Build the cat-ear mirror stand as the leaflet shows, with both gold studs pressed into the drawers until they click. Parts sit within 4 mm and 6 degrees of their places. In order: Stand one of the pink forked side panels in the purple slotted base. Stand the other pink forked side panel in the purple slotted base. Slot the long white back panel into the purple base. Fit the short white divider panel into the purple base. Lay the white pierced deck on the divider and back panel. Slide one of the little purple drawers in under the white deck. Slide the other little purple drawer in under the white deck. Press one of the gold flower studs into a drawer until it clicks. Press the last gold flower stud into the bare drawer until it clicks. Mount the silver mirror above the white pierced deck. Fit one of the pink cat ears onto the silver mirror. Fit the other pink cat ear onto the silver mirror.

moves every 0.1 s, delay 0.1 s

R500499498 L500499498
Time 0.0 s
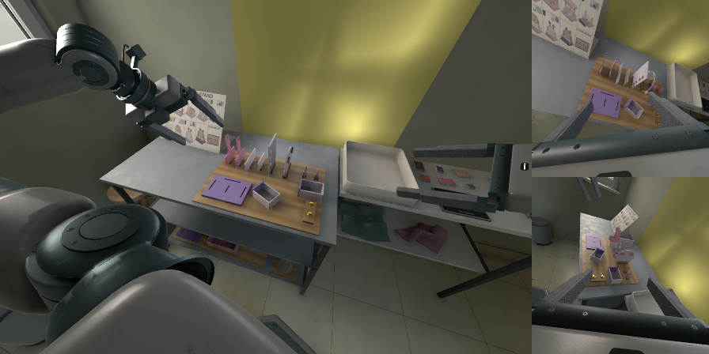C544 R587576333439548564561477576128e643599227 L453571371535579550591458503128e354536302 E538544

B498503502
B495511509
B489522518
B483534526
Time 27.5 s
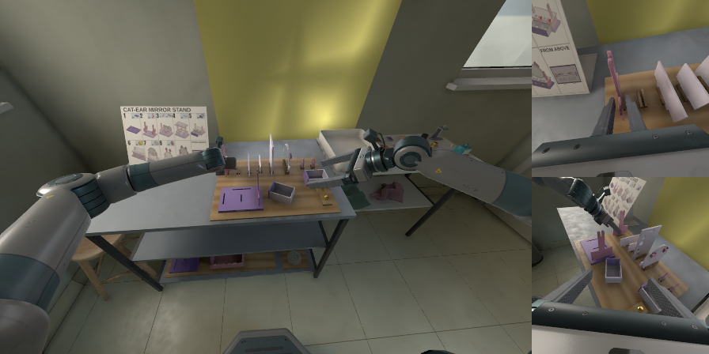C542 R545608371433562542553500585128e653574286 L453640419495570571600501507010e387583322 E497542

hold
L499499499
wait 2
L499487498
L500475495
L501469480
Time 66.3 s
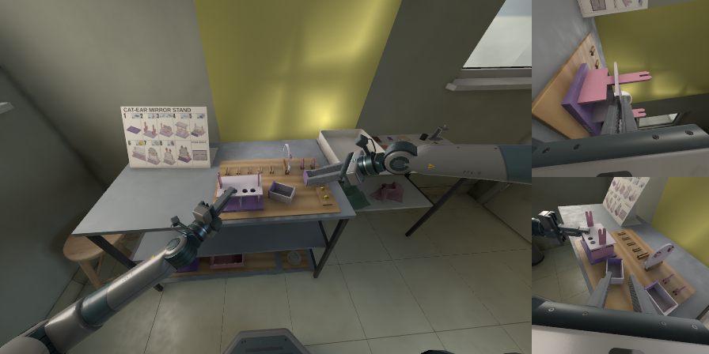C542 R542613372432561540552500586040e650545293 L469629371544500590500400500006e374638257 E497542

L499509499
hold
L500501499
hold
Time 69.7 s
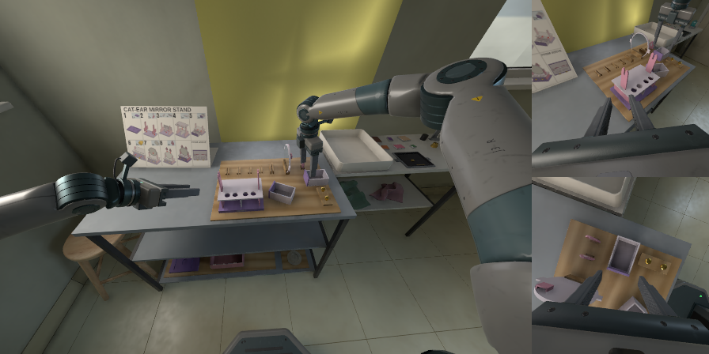C542 R547628402517599503519500402083e587533338 L438611356546564561584490447040e338567266 E497542

R502504502500509497500 L496495499501504509500
hold
R501500500
hold
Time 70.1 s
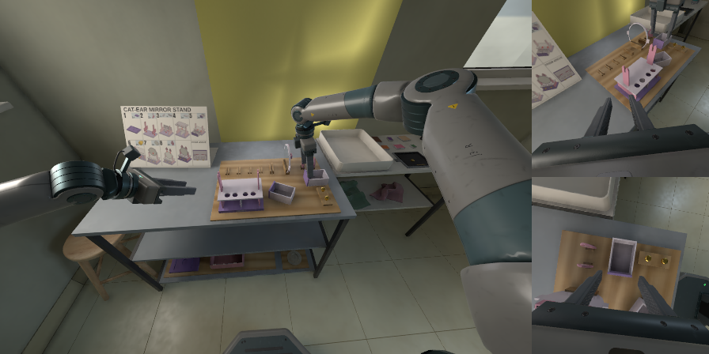C542 R547630403520598501508500400083e584535339 L436610357543568560582499443040e339565267 E497542

hold
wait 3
R502499499 L502499499
R503499499 L503499499
hold
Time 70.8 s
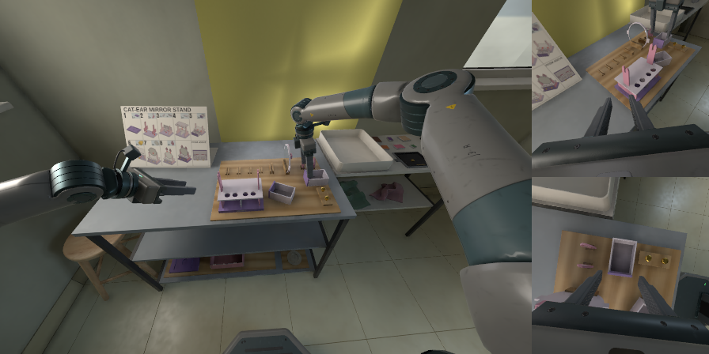C542 R547630404520598501508499400083e584535340 L437610357543568560582499443040e339565267 E497542

R503499499
hold
hold
hold
hold
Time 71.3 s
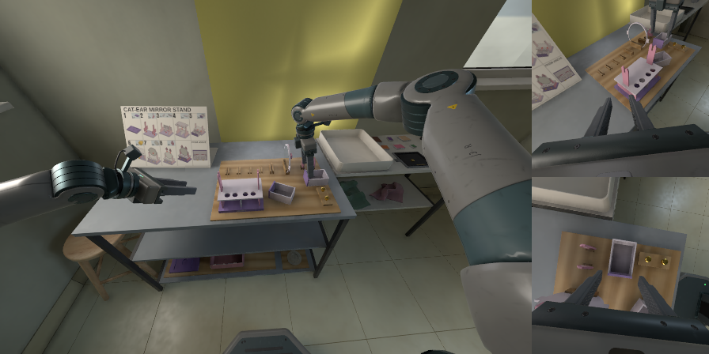C542 R548630404520598501508499400083e584535339 L437610357543568560582499443040e339566268 E497542

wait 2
R503512499
R504525500
R506535500
R506536500501500500500 L501499500
R505529500
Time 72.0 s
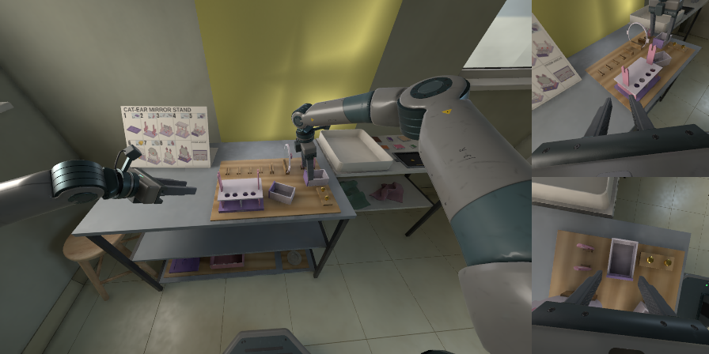C542 R549637404521598501508499400083e584540341 L437610357542568560582499443040e339566268 E497542

R504521499
hold
hold
hold
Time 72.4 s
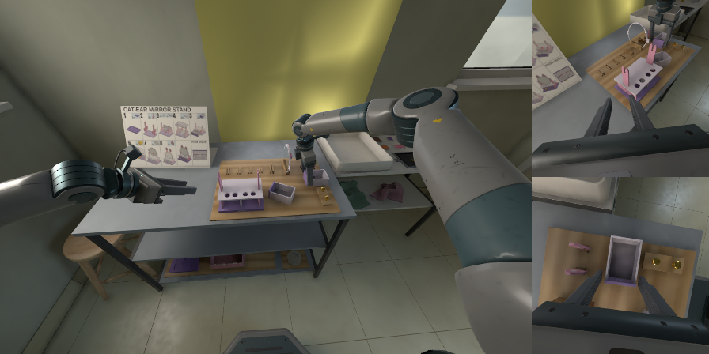C542 R550644404521598502508500400083e584543341 L437610357543568560582499443040e339566268 E497542

R501500499
hold
hold
R501499499500500500460
R501499499500500500460
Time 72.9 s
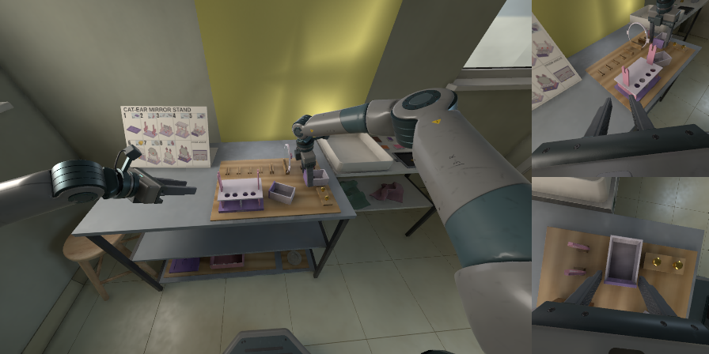C542 R550644404521598502508500400076e584543341 L437610357543568560582499443040e339566268 E497542

R501499499500500500460
R501499499500500500490
R501499499500500500490
R501499499500500500490
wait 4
R501486498
R500473496
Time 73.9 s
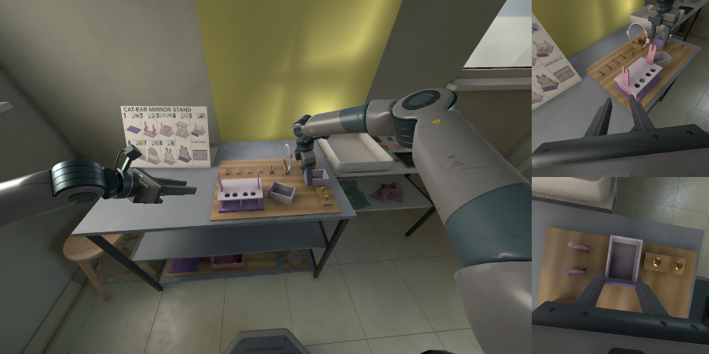C542 R550644404521598502508500400065e584543341 L437610357543568560582499443040e339566268 E497542

R498463482500499500500
R495463465500497500500
R492472448500495500500
R490483436499493501500e524469485
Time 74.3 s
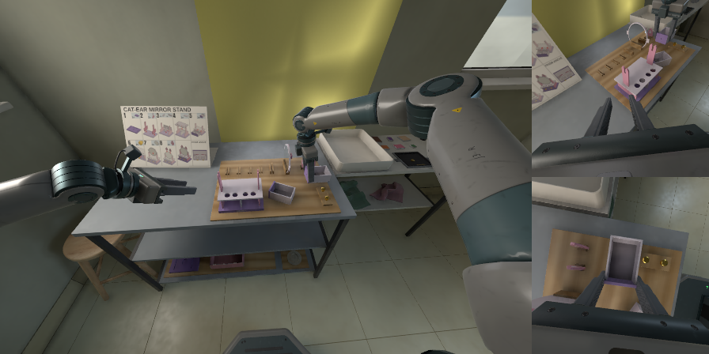C542 R548633396521598503511501401065e590533338 L437610357543568560582499443040e339566268 E497542

R489492429498493501500
R489496426498493501500
R489498424498493501500
R487499424498492501500
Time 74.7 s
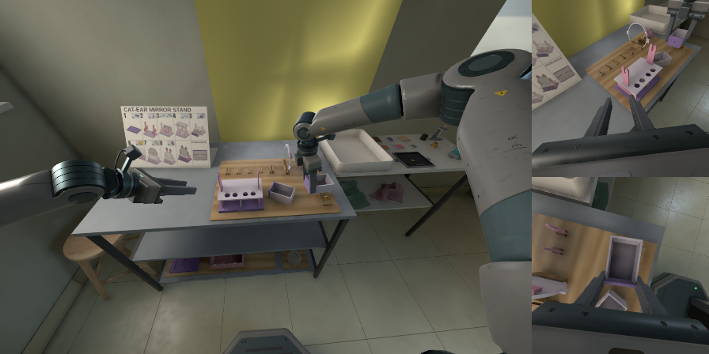C542 R544631374520598504518500402065e597525333 L437610357543568560582499443040e339566268 E497542

R482500425499489501500
R475501428499486501500e493489499
R465502435499482501500e478491505
R455503443499478501500e464494510
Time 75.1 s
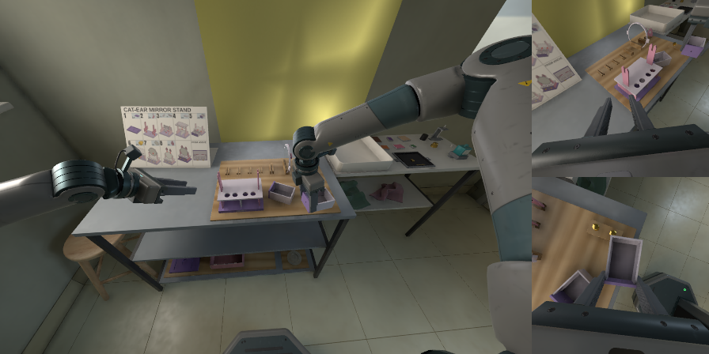C542 R537632352518598507532501405065e596521332 L437610357543568560582499443040e339566268 E497542

R445505454499474501500e452499514
R437507463499471501500e443504516
R432508470499468501500e437507516
R430508475499467501500e435510514 L501498499
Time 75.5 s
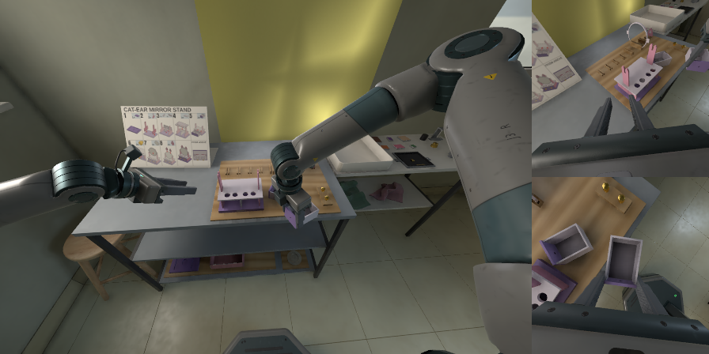C542 R518633340515598511558500419065e579521337 L437610357542568560582499443040e339566268 E497542

R428508477500467501500e433510511
R428508478500467501500e433510507
R427508480501466501500
R427507483501465501500
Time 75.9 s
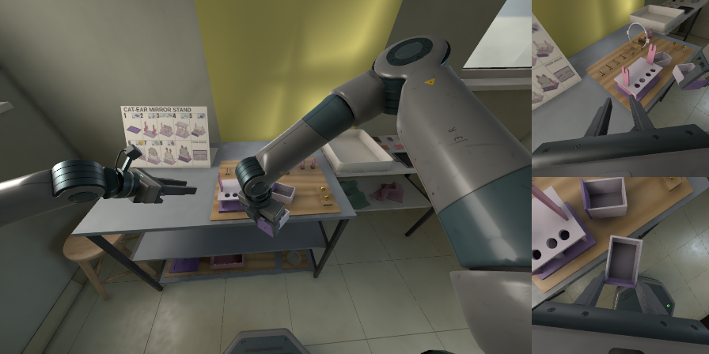C542 R496636334511598515583500445065e558524340 L437610357542568560582499443040e339566268 E497542

R428508490501463501500
R432508500502462500500e449514498
R444506511502467500500e461512497
R458504518502475500500
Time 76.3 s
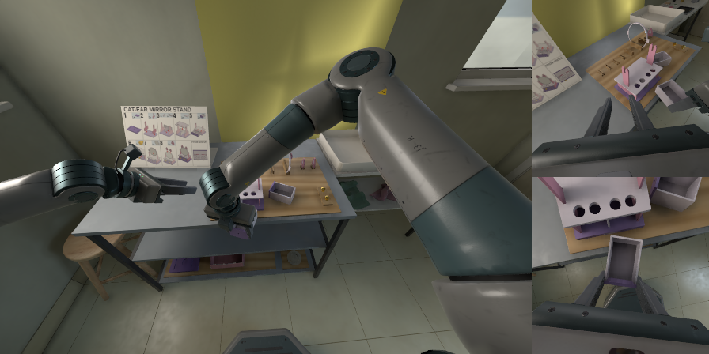C542 R474639333504598519598499482065e541528339 L437610357542568560582499443040e339566268 E497542

R474502518
R486500515501493501500
hold
R498499504
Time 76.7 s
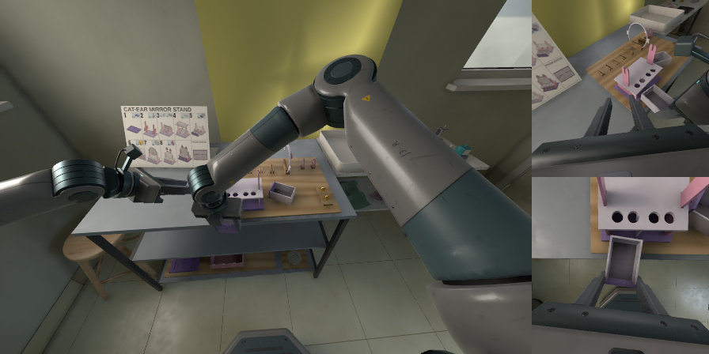C542 R468639337502598520600500494065e538529339 L437609357542568560582499443040e339565268 E497542

hold
hold
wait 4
R502500501500499500500
R502500503
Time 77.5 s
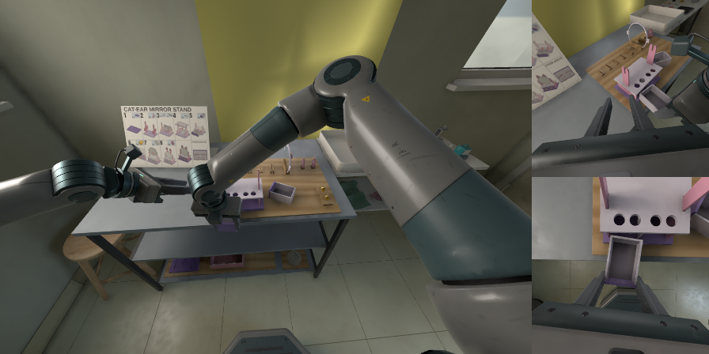C542 R467640338501598520600500494065e538530339 L437609357543568560582499443040e339565268 E497542

R501500505
R499499507
R497499508
R497499509500499500500
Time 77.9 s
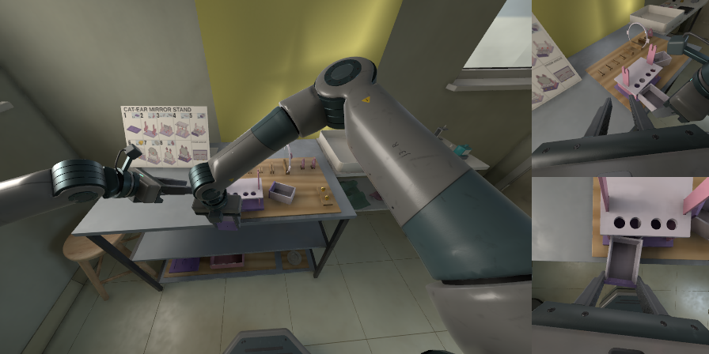C542 R467640341501598520600500495065e539530339 L437609357543568560582499443040e339565268 E497542

R500499511500496500500
R504499513500493500500
R507499515501491501500
R508499516501490501500
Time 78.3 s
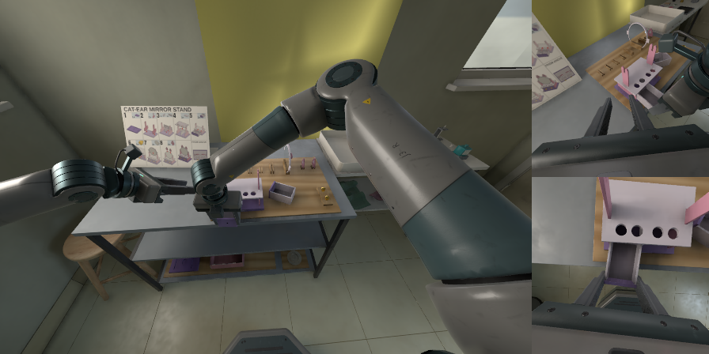C542 R467640344500598520600500501065e541531340 L437609357543568560582499443040e339565268 E497542

R505499520
R502499525500496500500
R500499528500498500500
R499500529
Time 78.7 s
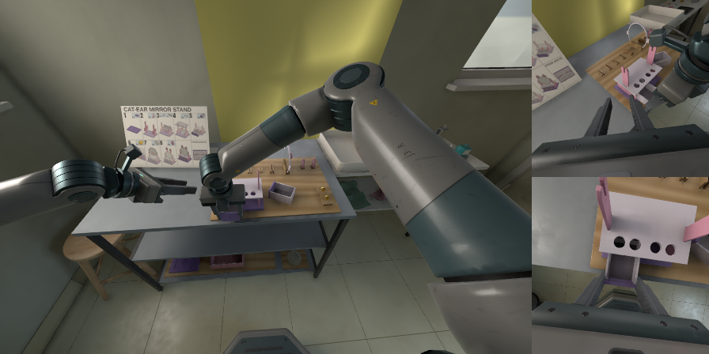C542 R468640351498598520600500507065e544532341 L437609357543568560582499443040e339565268 E497542

R499500523
R499500517
hold
hold
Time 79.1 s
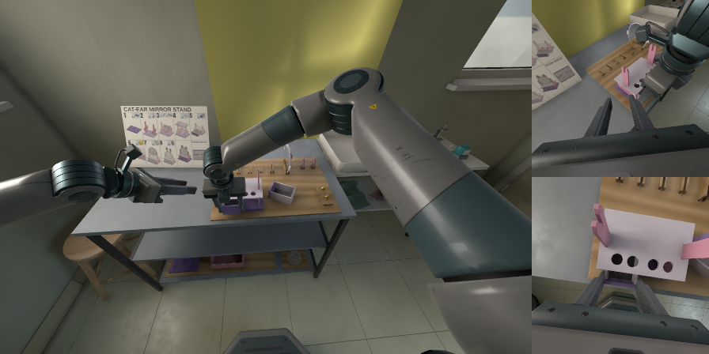C542 R468640358498598520600500508065e545535341 L437609357542568560582499443040e339565268 E497542

hold
hold
R501499500
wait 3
R501499499500500500513
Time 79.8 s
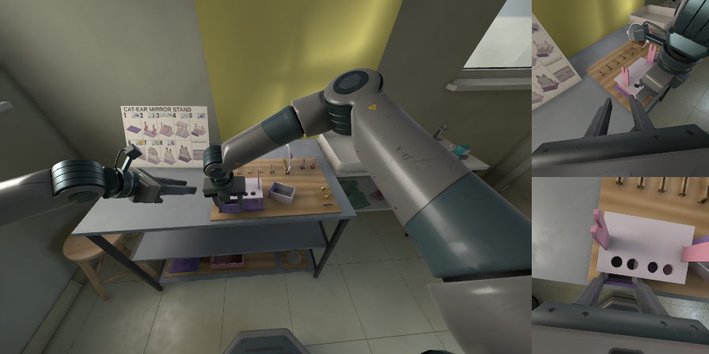C542 R468640359498598520600500508065e545535342 L437609357543568560582499443040e339565268 E497542

hold
hold
hold
R501499498504500500500e495494498
R502499495510500501500
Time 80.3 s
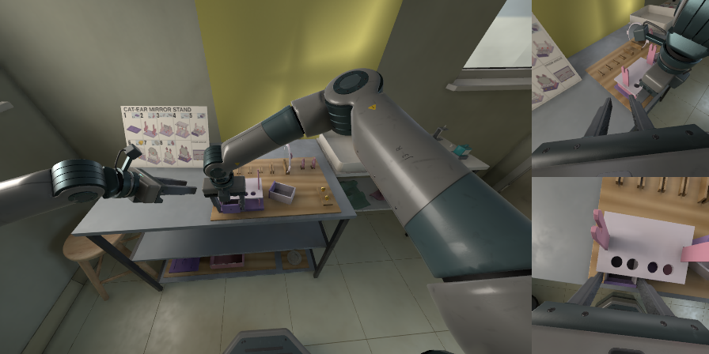C542 R468640359498598520600500508078e544535341 L437609357543568560582499443040e339565268 E497542

R502499490519500501500
R503499485527500502500
R503498484529500502500
R502497485527500503500
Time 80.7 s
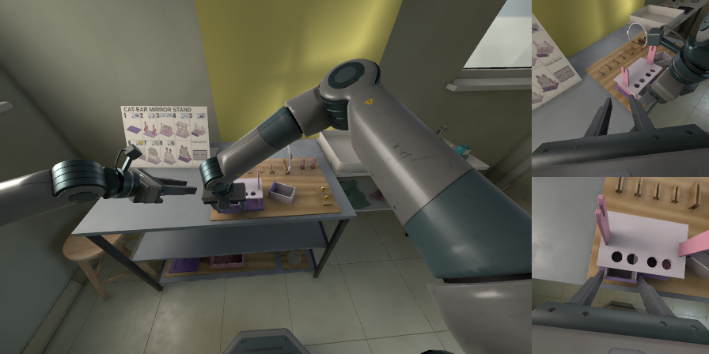C542 R468641356498592540600499508078e537529339 L437610357543568560582499443040e339566268 E497542

R501496489521500503500e478511497
R501497492515500503500e488516501
R501498495509500502460e496517503
R501498497505500501460
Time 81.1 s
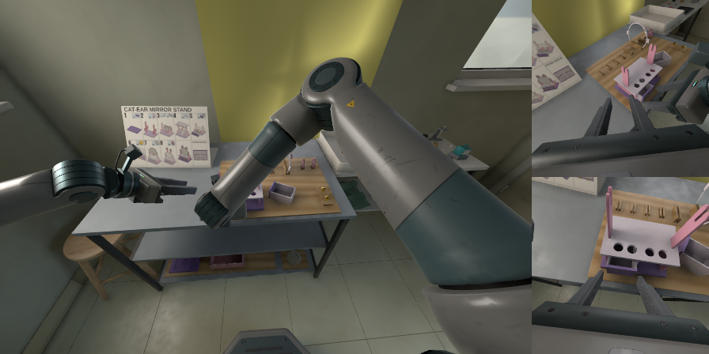C542 R469640353495580559600500508076e532532339 L437610357543568560582499443040e339566268 E497542

R500499498502500500471
hold
hold
hold
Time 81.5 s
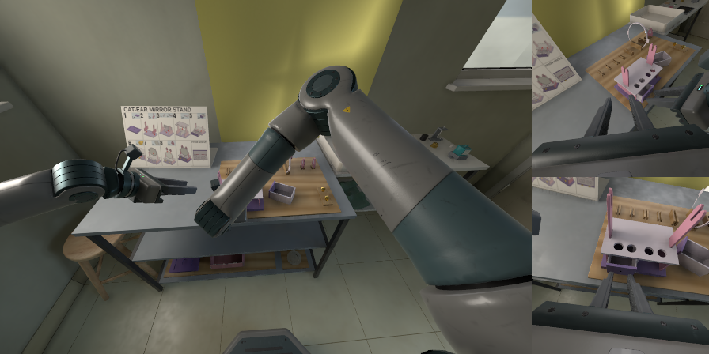C542 R468640353495579561600500508032e532534339 L437610357543568560582499443040e339566268 E497542

R501499503
R501499510
R500499516
R500499519
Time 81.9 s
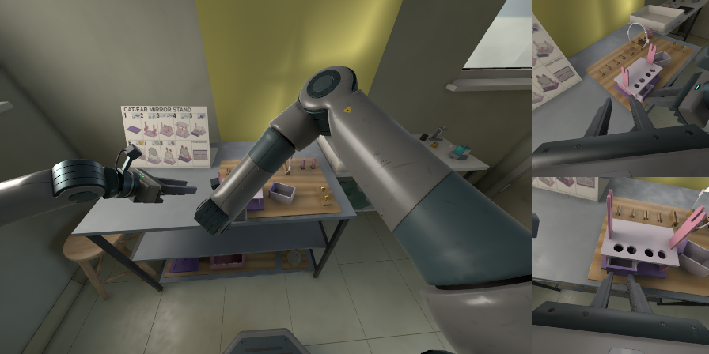C542 R468640355495579561600500508032e533534339 L437610357543568560582499443040e339566268 E497542

R500499518
R500499514
R500499509
hold
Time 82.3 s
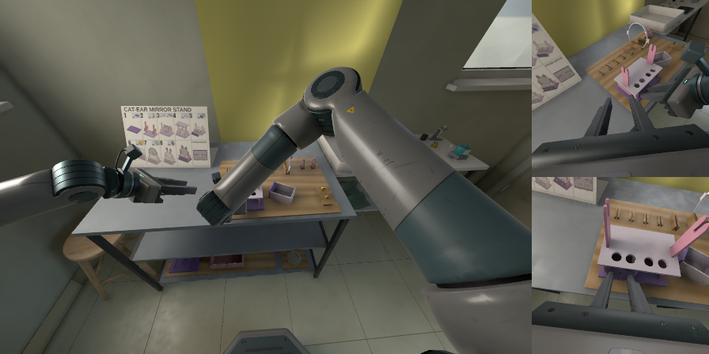C542 R468640360495579561600500507032e535534340 L437610357543568560582499443040e339566268 E497542

hold
hold
hold
R505494490e499493498
R512488480500500500540e501487497
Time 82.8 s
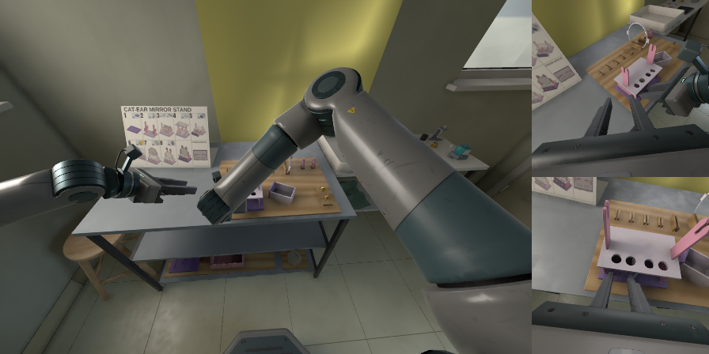C542 R468640360495579561600500508032e535534340 L437610357543568560582499443040e339566268 E497542

R526483473498497498540e514480498
R540481473495493495540e530473499
R554483482492488492512e550468500
R563486493489483489500e564465498
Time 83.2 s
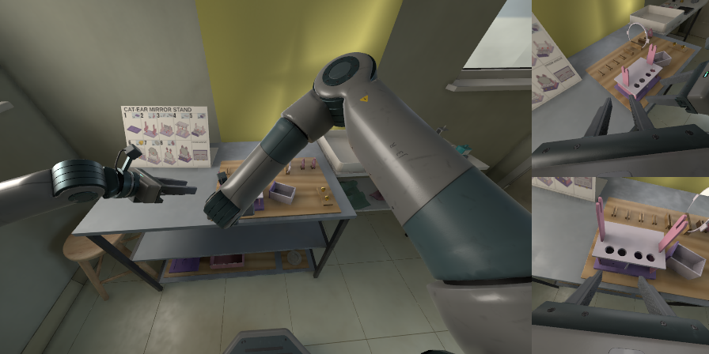C542 R478635353495581558599496514084e543526339 L437610357543568560582499443040e339566268 E497542

R568488503487480487500e573464494
R567488509486477487500e579471491
R558488516485475487500e577481490
R548488523484474488500e565485489
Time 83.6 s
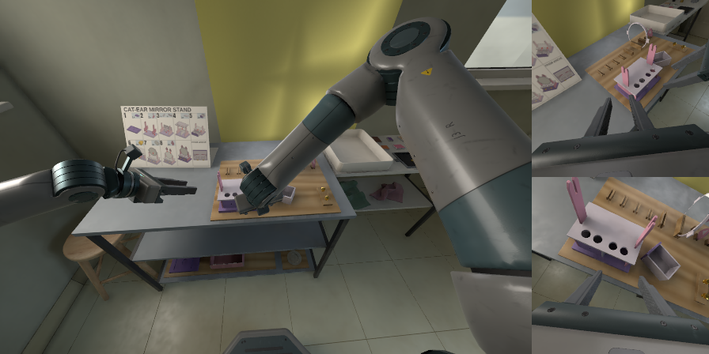C542 R498631355495589544592487538084e566516337 L437610357543568560582499443040e339566268 E497542

R536489530484473488500
R524489535484473490500
R513489539484473491500e522510500
R506489542484472492500e520532509
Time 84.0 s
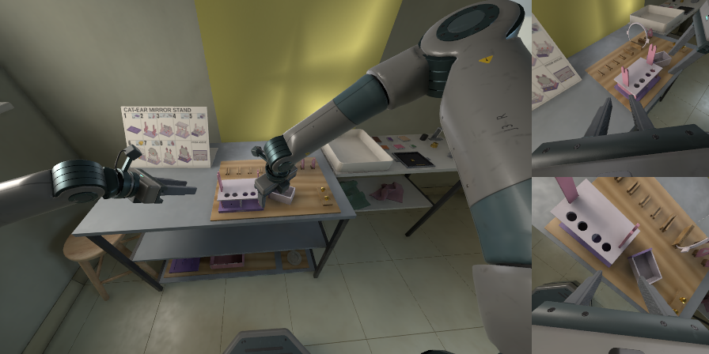C542 R507628365496596527575485564084e579514334 L437610357543568560582499443040e339566268 E497542

R503491545484471492500e513547515
R503495545484471493500
R504502538485474495500
R504507529488479496500
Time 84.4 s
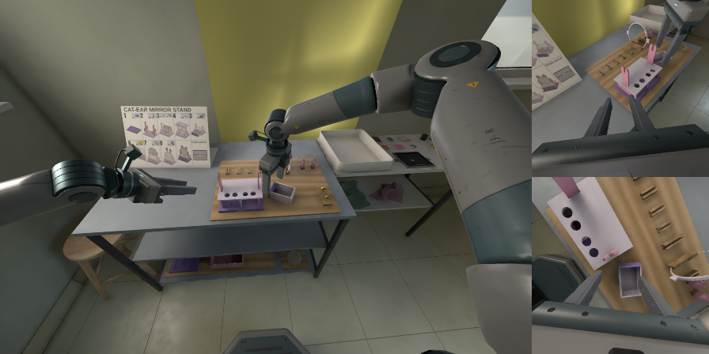C542 R508626379499600508552494585084e580527338 L437610357542568560582499443040e339566268 E497542

R504509519492485498500
R504508512496490499500
R503505506498495500500
hold
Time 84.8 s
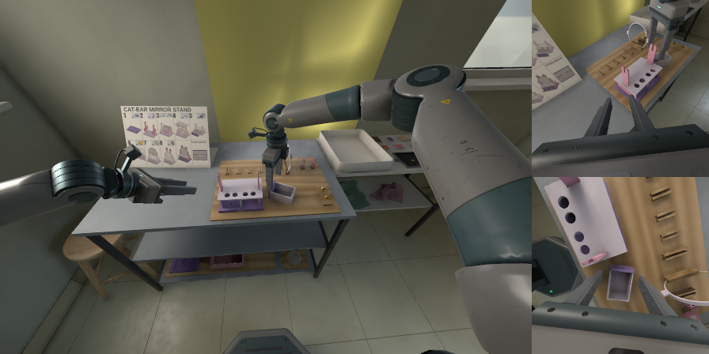C542 R509629384500600500540500592084e578534341 L437610357542568560582499443040e339565268 E497542

hold
hold
R501499499
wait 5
R501508499
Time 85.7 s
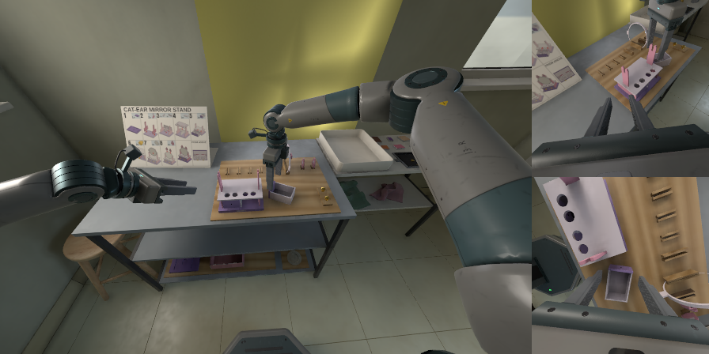C542 R510629385500600500540500592084e578534341 L437610357543568560582499443040e339566268 E497542

R501517499
R501528499
R501532499
R501530499
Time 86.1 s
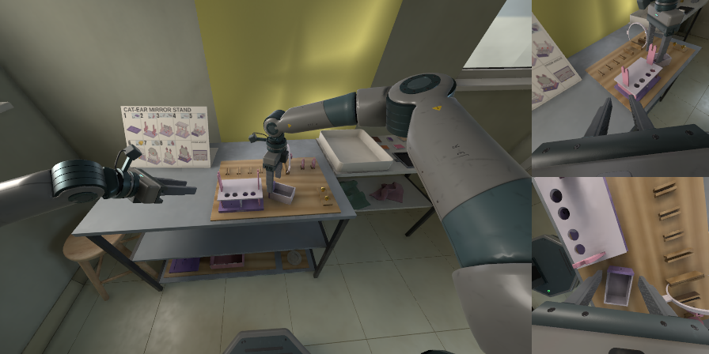C542 R510636385500600500540500592084e577538342 L437610357542568560582499443040e339566268 E497542

R501525499
R501518499
R501512499500500499500
R501506499
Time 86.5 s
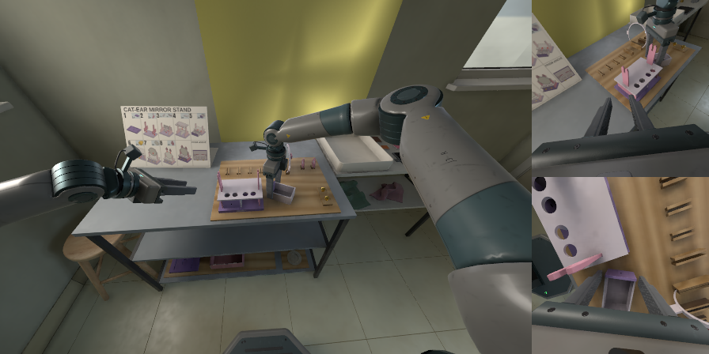C542 R510644385500600500539500592084e576543343 L437610357543568560582499443040e339566268 E497542

hold
hold
R501500499
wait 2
R501499499500500501460
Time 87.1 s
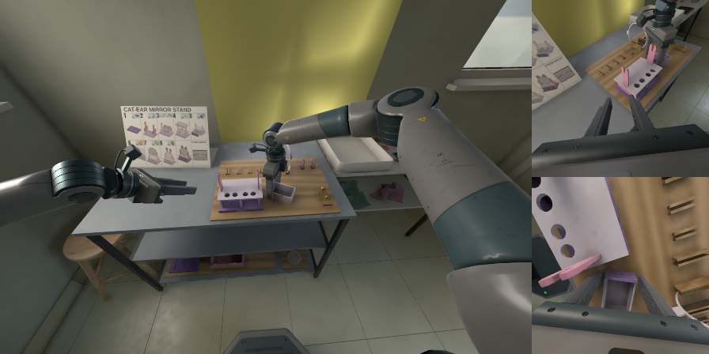C542 R510644385501600500539500592084e576543343 L437610357542568560582499443040e339566268 E497542

R501499499500500501460
R501499499500500500460
R501499499500500500490
R501499499500500500490
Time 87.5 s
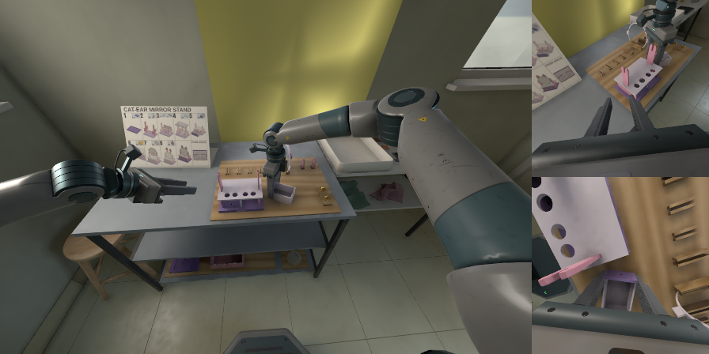C542 R510644385501600500539500592065e576543343 L437610357542568560582499443040e339566268 E497542

R501499499500500500490
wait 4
R501486498500499500500
R501475493500496500500
R500472475501487500500
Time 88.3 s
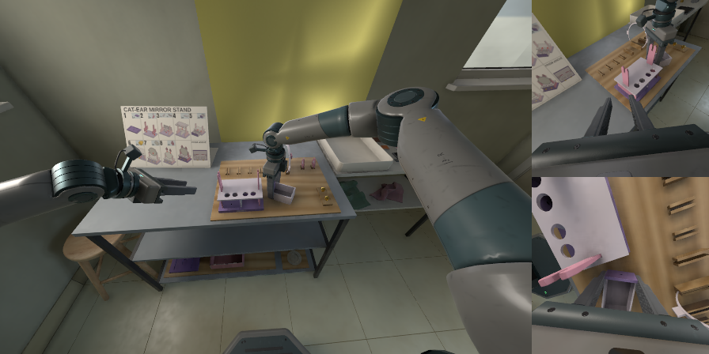C542 R510643384501600500539500592065e576541342 L437610357543568560582499443040e339565268 E497542

R500478454500477500500e515476493
R499487437500469500500
R499492429499464500500
R498496426499460500500
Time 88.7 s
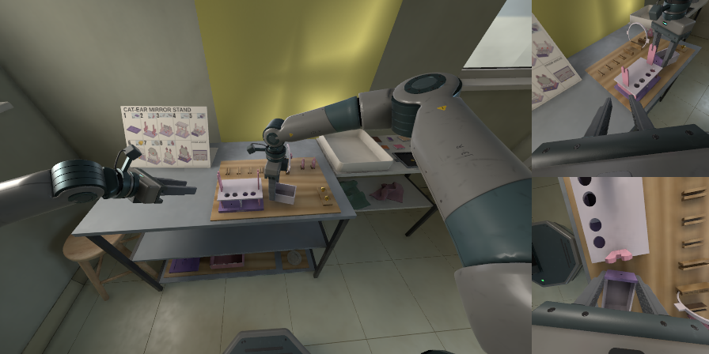C542 R509636371501600501516499599065e582534340 L437610357543568560582499443040e339566268 E497542

R496499425499456500500
R493500429499452500500e500496499
R489501434499448500500e492498501
R485502445499446500500e485500503
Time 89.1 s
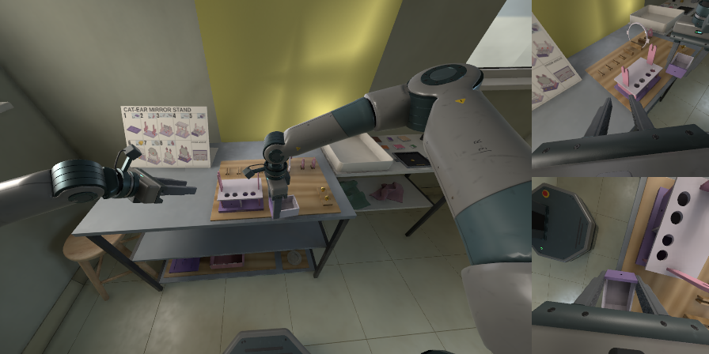C542 R507636349500600501468499595065e583532339 L437610357543568560582499443040e339566268 E497542

R482504456499444500500e480504505
R479505466499444500500e477506506
R476505474499444500500e473508506
R470505487500447500500e468509506
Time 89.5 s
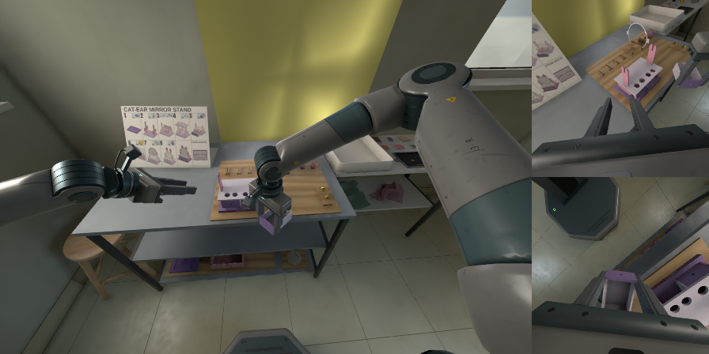C542 R501638335500600500420500560065e576533341 L437610357543568560582499443040e339566268 E497542

R464504498500452500500e465510506
R465504510500462501500
R470503517500474501500
R479502517500485501500
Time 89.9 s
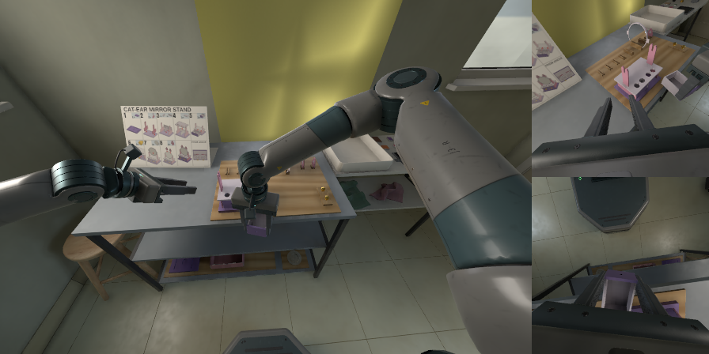C542 R491639335500600500401500515065e567536343 L437609357542568560582499443040e339565268 E497542

R487500514
hold
R498499504501499500500
hold
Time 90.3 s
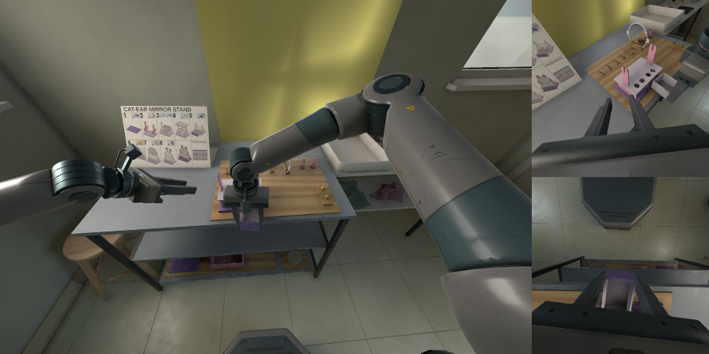C542 R486639339500600500400500505065e564537343 L437609357543568560582499443040e339565268 E497542

hold
hold
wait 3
R499500500
R498501501
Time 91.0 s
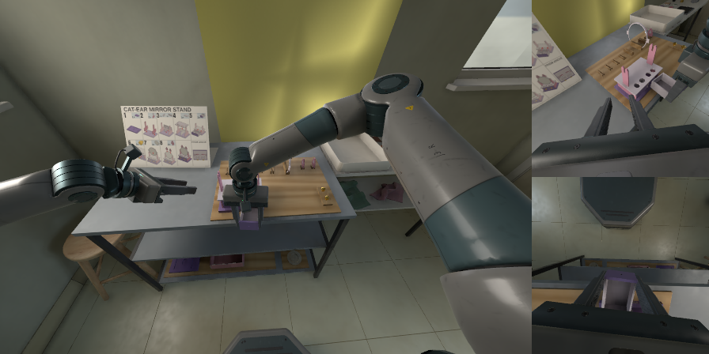C542 R486639340500600500400500505065e564537343 L437609357543568560582499443040e339565268 E497542

R497501504
R497500506
R497499508
R497499509501499500500
